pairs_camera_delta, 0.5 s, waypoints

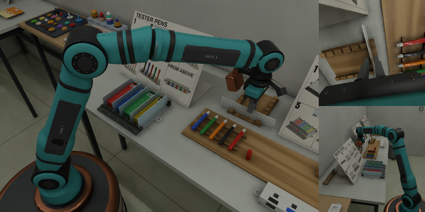R 349 7 954, 5 73 68, -64 55 -54, 16. Base. Camera 734, -5 -73 -68

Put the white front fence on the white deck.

position x=+1 y=+5 z=+5 rotation rx=+0.0 ry=+0.0 rz=+0.0 grip=-16 | base forward=+0 left=+0 turn_left=+0.0
